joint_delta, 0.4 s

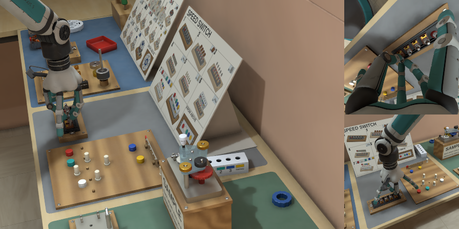R joints -41 48 91 0 41 46, 504 384 863, 0 0 -100, 100 -8 0, 9, tips 0 -12 147, 102 -34 138, 8 11 147, -7 10 147, -102 -34 138. Torso joints 720. Camera 335 -1027 1642, 28 82 -50, 93 -35 -6

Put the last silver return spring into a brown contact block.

R500509496500494500491t500504498i501500500m498497498r502497498l500500500
